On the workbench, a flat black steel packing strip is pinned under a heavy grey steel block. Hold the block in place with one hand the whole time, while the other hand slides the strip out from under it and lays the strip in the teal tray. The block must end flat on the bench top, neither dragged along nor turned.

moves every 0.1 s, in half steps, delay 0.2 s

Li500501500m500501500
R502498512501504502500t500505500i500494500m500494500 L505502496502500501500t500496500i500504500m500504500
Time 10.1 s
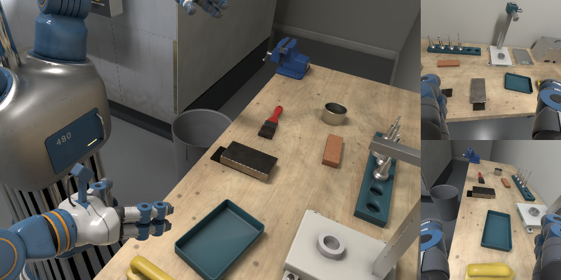C540 R472610338559535573580486442114t500428616i515570617m485570617e394540333 L500567462567547443447478418114t500572616i515429617m485429617e407501526

R507498531499510504500t500511500i500488500m500488500 L514506491505502503500t500495503i500504502m500504502
R513494555498518507500t500511500i500489500m500489500 L525510486509504503500t500499500i500502500m500502500
R518492574499526511500t500510499i500490499m500490499 L533516484512506505500t500498501i500502501m500502501
R517494574498526513500t500510499i500490499m500490499 L535516483514504506500t500492503i500507502m500507502
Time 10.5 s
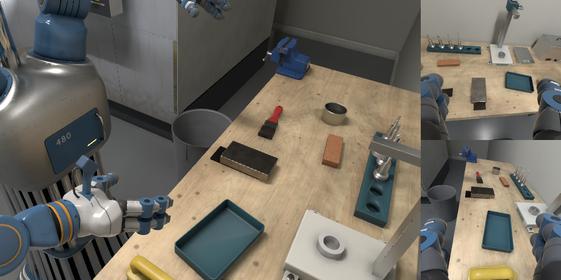C540 R473610342562536569577488437104t500435617i515562618m485562618e393537334 L502568460566550444446479418114t500569617i515432618m485432618e409501525

R513496563497520511500t500502500i500499500m500499500 L531512484512504505500t500499500i500499500m500499500e549516510
R510496553499518509500t500509501i500493501m500493501 L529512485510504505500t500496501i500503501m500503501e551530528
R511494557500520508500t500504500i500497500m500497500 L528516483512504505500t500492502i500506501m500506501e553528517
R517492570499524509500t500506500i500495500m500495500 L533526479514506506500t500490503i500508502m500508502e560518496
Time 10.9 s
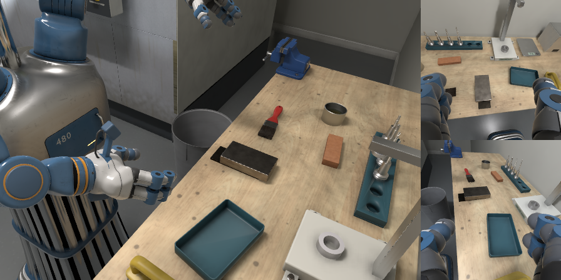C540 R477609358570543557565493425088t500444616i515554618m485554618e391527339 L510572457562557447444485419107t500565618i515435619m485435619e420501524

R520492580497528511500t500499499i500500499m500500499 L539532478514506506500t500505498i500496498m500496498e564516484
R516494581498526513500t500504500i500497500m500497500e521470533 L535534477514504506500t500503498i500498499m500498499e562516483
R513496578500524513500t500499500i500500499m500500499e543458560 L530536482512504505500t500508497i500494498m500494498e555518487
R517496576500524513500e558448587 L527536485510504505500t500501500i500500499m500500499
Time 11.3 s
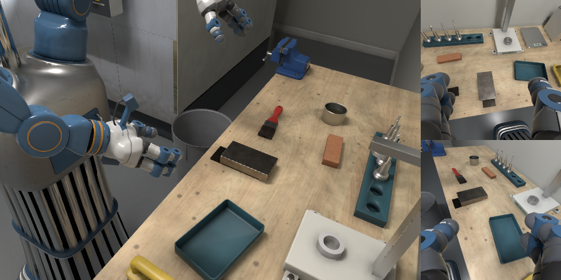C540 R480607374576549542550496414079t500448616i515550618m485550618e390521343 L518578452557566451441490420100t500561619i515438620m485438620e434507525

R520494578498528513500i500501500m500501500 L527538485510504505500t500504498i500497499m500497499
R518492574497528511500 L525538486509504503500t500503498i500497499m500497499
R514494559499522509500 L518530490507502502500i500497499m500497499
R509496543498518507500 L512520490507502502500
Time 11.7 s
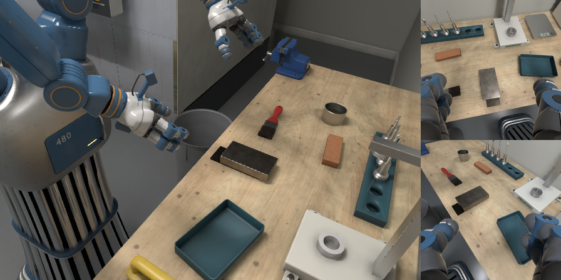C540 R484606391578557527533500406079t500448616i515550617m485550617e401511360 L524587448552572455439494421107t500566617i515436618m485436618e446513523

R508498539500516506500e524474597 L510516491505502503500
R508498541500514506500e524472633 L510518493505502503500
R510494547498516507500e516476654 L513522496505502503500
R513492550498516507500e506486661 L513522494505502503500
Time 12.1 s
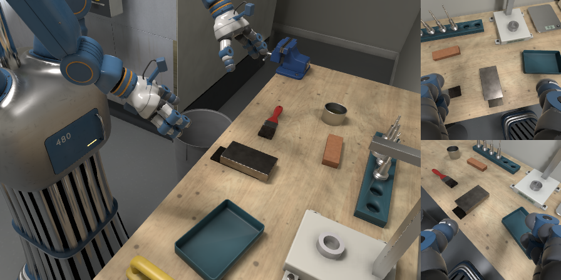C540 R486606401577561517521501402080t500448616i515551617m485551617e408505379 L527592446550575457438497422112t500568616i515434618m485434618e453518523

R513494548500516506500e497500654 L512522492504502501500
R511496543500518506500e488508631 L512522490506502500500e526526496
R509496535497514505500e486512596 L512516492505500503500
R504498520e491508551 L508508498502500501500
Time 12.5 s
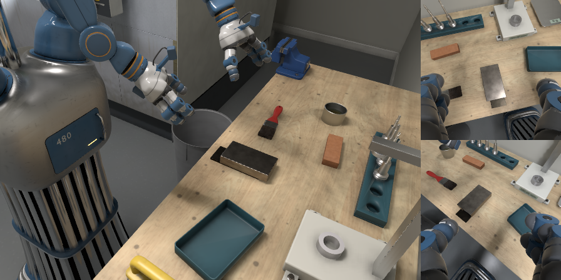C540 R489605412575565507509501400080t500448616i515551617m485551617e409503412 L530598444548578459436499423112t500568616i515433618m485433618e459523522

hold
hold
hold
R501500502
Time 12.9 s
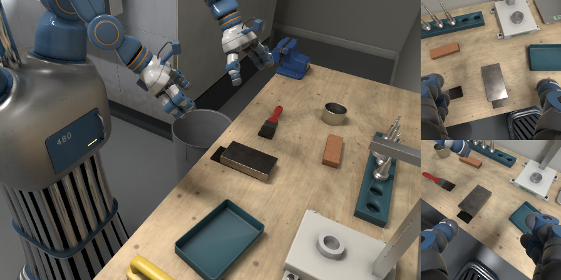C540 R490604415574567503505500400080t500448616i515551617m485551617e407504425 L532600444547579461436500423112t500568616i515433618m485433618e462526521

hold
hold
L498498501
hold
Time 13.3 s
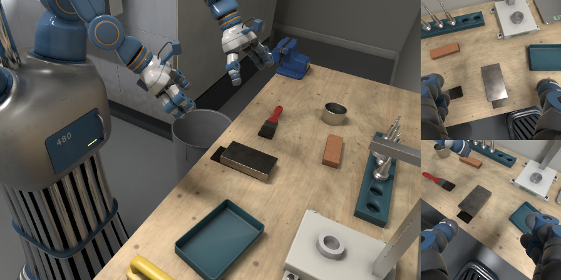C540 R490605415574567503505500400080t500448616i515551617m485551617e407504425 L532600444548579461436500423112t500568616i515433618m485433618e462526521

hold
hold
R498504501 L500504500
R498512501e500512500 L500514500e500514500
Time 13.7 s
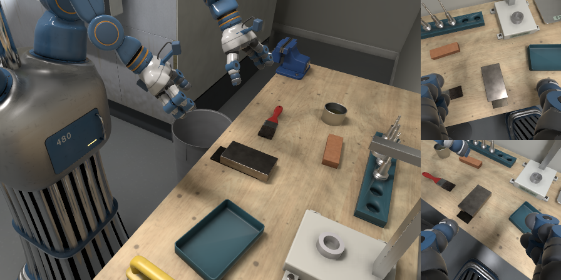C540 R490605415574567503505500400080t500448616i515551617m485551617e407504425 L532599444548579461436500423112t500568616i515433618m485433618e462526521

R500524500e498526499 L500524500e500528500
R500536500e498538499 L500536500e498538501
R500544500e502544501 L500544500e500544500
R500552500e507548504 L498552501e504548501
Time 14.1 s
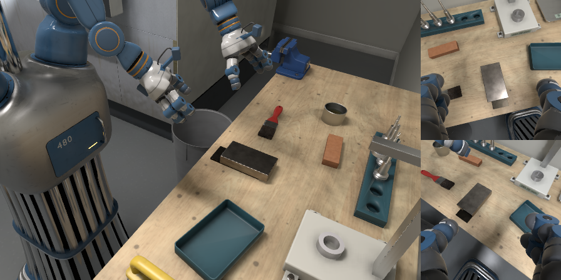C540 R490609415574567503505500400080t500448616i515551617m485551617e408507425 L532604444548579461436500423112t500568616i515433618m485433618e462529521

R500548500e505544503 L498548501e502544501
R500540500e500540500 L500540500e500540500
R498538501e498540501 L500538500e500540500
R498540501e500540500 L498540501e500540500
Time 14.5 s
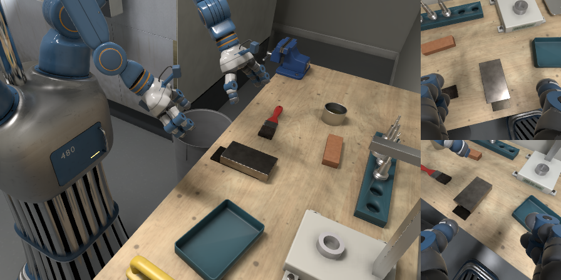C540 R490620415574567503505500400080t500448616i515551617m485551617e409518426 L532615444548579461436500423112t500568616i515433618m485433618e462539521

R498542501e500540500 L498540501e500540500
R500540500e500540500 L500540500e500540500
R500538500e498538499 L500538500e500540500
R500540500e500540500 L500540500e500540500
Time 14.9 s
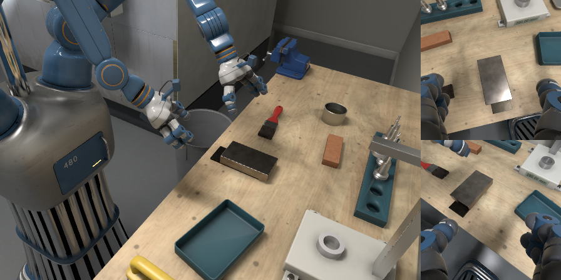C540 R490629415574567503505500400080t500448616i515551617m485551617e409527426 L532624444548579461436500423112t500568616i515433618m485433618e462548521

R498540501e500540500 L498540501e500540500
R500538500e498538501 L498538501e500540500
R500536500e498538499 L500536500e500540500
R498538501e498540499 L500538500e500540500
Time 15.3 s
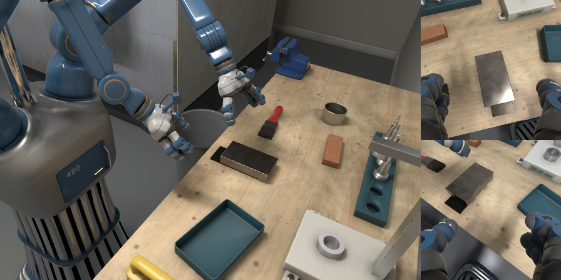C540 R490638415574567503505500400080t500448616i515551617m485551617e409536426 L532633444548579461436500423112t500568616i515433618m485433618e462557521

R498540501e500540500 L500540500e500540500
R500536500e498538499 L498536501e498538501
R500528500e492532494 L500528500e496534499
R500516500e493520496 L500516500e496522499
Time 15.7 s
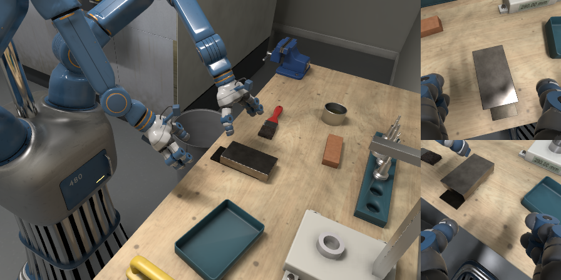C540 R490647415574567503505500400080t500448616i515551617m485551617e408544426 L532641444548579461436500423112t500568616i515433618m485433618e462566521

hold
hold
R498500501
hold
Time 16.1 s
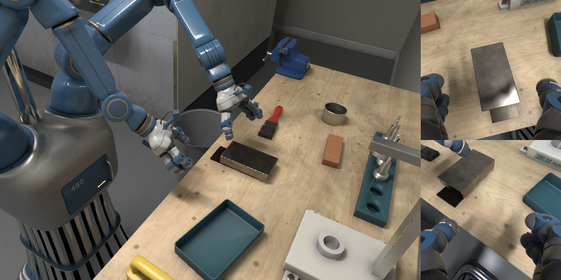C540 R490649415574567503505500400080t500448616i515551617m485551617e407549425 L532644444548579461436500423112t500568616i515433618m485433618e462571521

hold
hold
L499498504
L497492509500498500500
R500500500 L496488516501498502500
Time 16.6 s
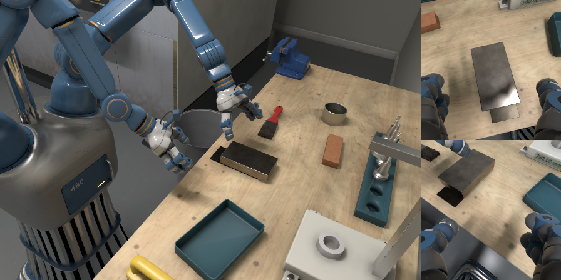C540 R490649415574567503505500400080t500448616i515551617m485551617e407549425 L532644444548579461436500423112t500568616i515433618m485433618e462571521

L494484523501496502500
L492478530501496502500e478490517
L490474535503496503500e473488521
L485472540503494503500e468484518
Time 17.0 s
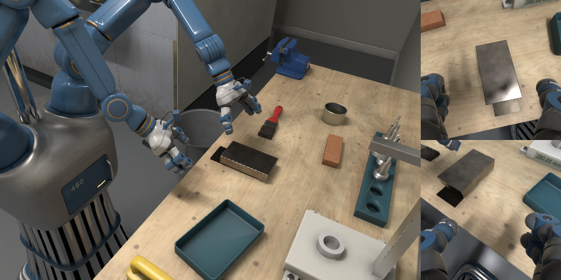C540 R490649415574567503505500400080t500448616i515551617m485551617e407549425 L531641448548579462438500421112t500568616i515433618m485433618e459569523

L481468541504494505500
L476466543504496505500
L471466542504496507500
L465466542507496508500
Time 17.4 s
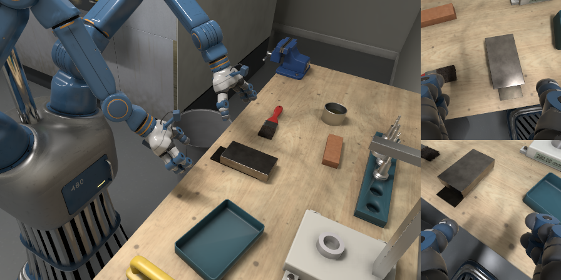C540 R490649415574567503505500400080t500448616i515551617m485551617e407549425 L527634457547582466441500419112t500568616i515433618m485433618e452565527

L457466536507498510500e448464501
L451470532508500512500e448460493
L447474525509502514500e448462487
L445476519509504514500e452462479
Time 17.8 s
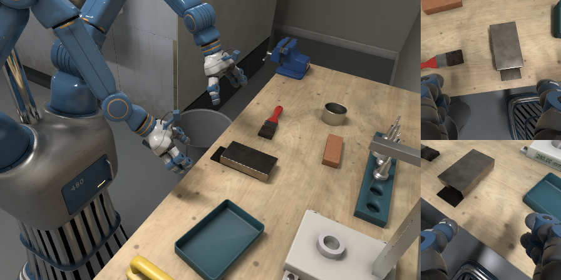C540 R490649415574567503505500400080t500448616i515551617m485551617e407549425 L519627466542586471443500418112t500568616i515433618m485433618e440558529

L449476511509504514500e456460472
L457474505512502511500e462460459
L475470499515500508500e469460447
L496466495516498504500e479460433
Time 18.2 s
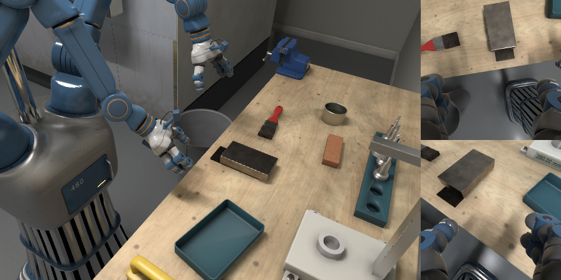C540 R490649415574567503505500400080t500448616i515551617m485551617e407549425 L508621470533591476442500419112t500568616i515433618m485433618e429549524

L515464487518496499500e493462423
L531466480519494494500e508468416
L545474469519494494500
L551488461519496494500
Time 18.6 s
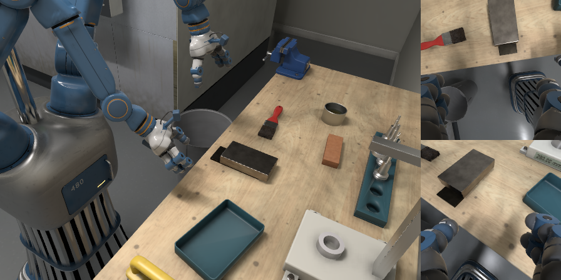C540 R490649415574567503505500400080t500448616i515551617m485551617e407549425 L508613468533594489443510418112t500568616i515433618m485433618e425541510

L550502453516498497500e546500423
L548520452513498500500e558512436
L546538452509498503500e565520445
L541548450504498505500e565528453
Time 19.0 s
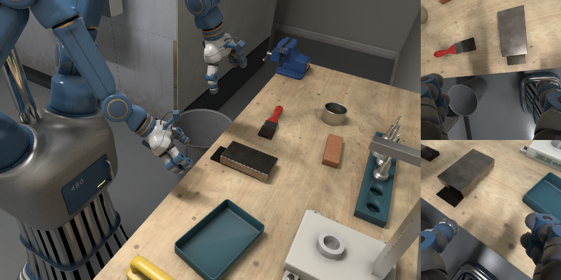C540 R490649415574567503505500400080t500448616i515551617m485551617e407549425 L519612459535594502446522419112t500568616i515433618m485433618e432538492

L536558453500498508500e566534463
L531562459497498511500e565540474
L527564465495498512500e562542483
L522564470493496511500e558542493
